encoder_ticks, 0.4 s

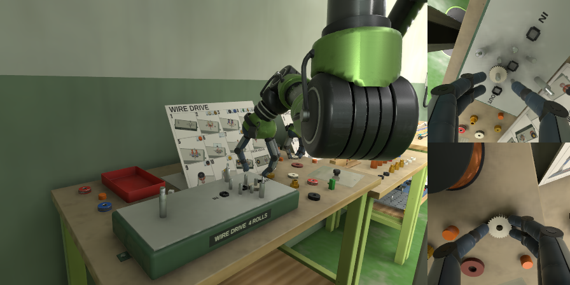R joints 32 25 51 38 -91 68, 539 -428 17, 0 1 -100, -25 -97 -1, 30, tips 0 -24 145, 12 23 146, -12 23 146. L joints -43 -22 123 -37 -84 -115, 321 88 120, 0 0 -100, 91 40 0, 39, tips 0 29 145, 12 -28 147, -12 -28 147. Torso joints 787. Base. Camera -136 620 360, 75 -62 -24, -63 -77 3
2415,2336,2630,2484,1017,2820,30,0,-24,145,12,23,146,-12,23,146,1561,1797,3444,1633,1097,742,39,0,29,145,12,-28,147,-12,-28,147,787,0,0,2048

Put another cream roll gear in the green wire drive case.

2401,2290,2732,2486,982,2867,13,0,-13,142,12,15,144,-12,15,144,1589,1777,3493,1631,1066,736,40,0,29,146,12,-28,147,-12,-28,147,787,0,0,2048
